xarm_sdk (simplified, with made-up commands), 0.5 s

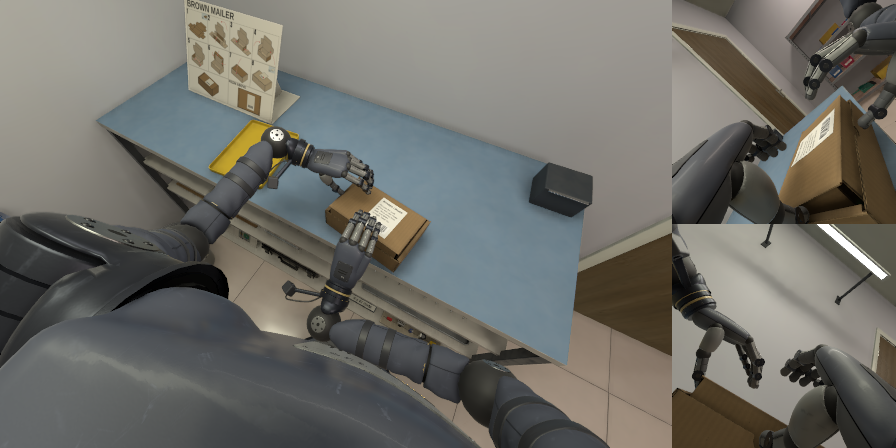R 398 112 917, 96 2 -28, 28 0 96, 70, tips 15 4 124, 21 89 126, 4 89 125, -12 90 122, -28 92 108. L 500 171 911, 18 -55 -82, -4 82 -57, 72, tips 15 -4 125, 21 -92 125, 4 -91 125, -12 -93 122, -27 -94 108. Base. Head 26 60. Camera 108 29 1452, 45 22 -87, 44 -90 0
right.set_servo_cartesian([397.9, 112.4, 917.0, 106.1, -0.1, 91.1])
right.set_gripper_position(617)
right.move_thumb(14.8, 4.3, 124.2)
right.move_index(21.0, 88.9, 125.6)
right.move_middle(4.1, 89.2, 125.5)
right.move_ring(-12.3, 90.1, 121.8)
right.move_little(-27.7, 91.6, 108.4)
left.set_servo_cartesian([500.2, 171.2, 910.6, -145.3, 7.1, -172.1])
left.set_gripper_position(639)
left.move_thumb(15.0, -4.4, 124.5)
left.move_index(20.7, -91.7, 125.0)
left.move_middle(3.7, -91.3, 125.3)
left.move_ring(-12.3, -92.6, 121.7)
left.move_little(-27.4, -93.7, 107.6)
base.move(0.0, 0.0, 0.0)
head.move(26.1, 60.0)

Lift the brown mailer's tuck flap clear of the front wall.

right.set_servo_cartesian([412.4, 109.3, 919.1, 106.2, -0.1, 91.1])
right.set_gripper_position(620)
right.move_thumb(15.0, 4.5, 124.2)
right.move_index(21.1, 89.4, 125.4)
right.move_middle(4.1, 89.9, 125.4)
right.move_ring(-12.2, 90.3, 121.8)
right.move_little(-27.7, 91.5, 108.8)
left.set_servo_cartesian([500.5, 169.7, 903.3, -144.7, 6.7, -172.2])
left.set_gripper_position(744)
left.move_thumb(15.9, 7.9, 123.5)
left.move_index(20.7, -91.9, 125.0)
left.move_middle(3.7, -91.5, 125.3)
left.move_ring(-12.3, -92.1, 121.7)
left.move_little(-27.4, -93.8, 107.8)
